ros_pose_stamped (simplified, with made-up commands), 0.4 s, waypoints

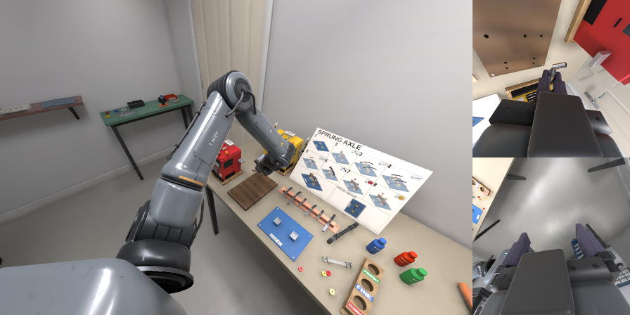R 420 -375 629, 0 0 -100, 0 -100 0, 94. L 342 690 101, -9 63 -77, -55 62 56, 12. Base. Head 85 39. Camera 167 85 678, 7 77 -63, 100 -9 0
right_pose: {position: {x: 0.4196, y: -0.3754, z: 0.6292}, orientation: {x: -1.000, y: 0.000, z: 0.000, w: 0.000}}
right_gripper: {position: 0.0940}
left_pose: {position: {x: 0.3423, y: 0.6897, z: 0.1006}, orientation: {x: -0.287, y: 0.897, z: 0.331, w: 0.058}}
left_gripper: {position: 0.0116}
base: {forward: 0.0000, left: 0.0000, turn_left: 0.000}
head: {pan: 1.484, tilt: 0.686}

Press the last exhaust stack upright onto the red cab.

right_pose: {position: {x: 0.4195, y: -0.3755, z: 0.6293}, orientation: {x: -1.000, y: 0.000, z: 0.000, w: 0.000}}
left_pose: {position: {x: 0.3227, y: 0.6990, z: 0.1273}, orientation: {x: -0.050, y: 0.932, z: 0.345, w: -0.101}}
left_gripper: {position: 0.0000}
base: {forward: -0.0001, left: 0.0000, turn_left: 0.000}
